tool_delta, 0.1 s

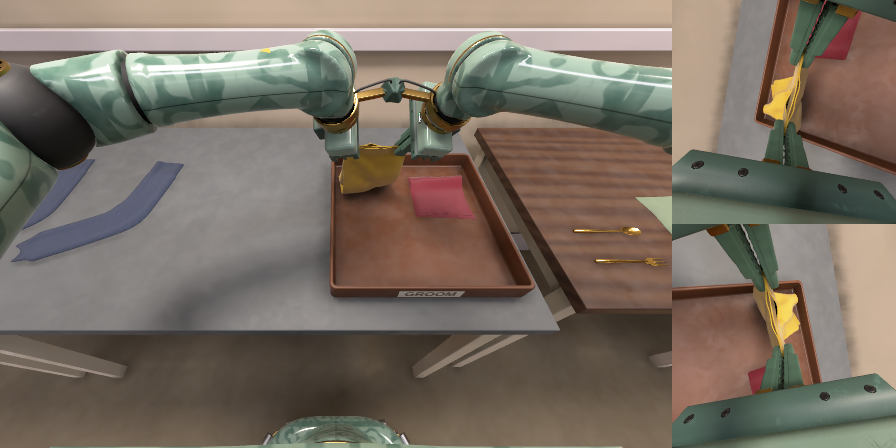R 130 310 435, -24 84 49, 1 -50 87, 3. L 34 309 434, 25 84 49, 0 50 -86, 4. Base. Head 0 52. Camera 486, 0 79 62, 100 0 0

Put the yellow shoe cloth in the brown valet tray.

R498451512503500501497 L496550513498500500502 B500500500 E501501
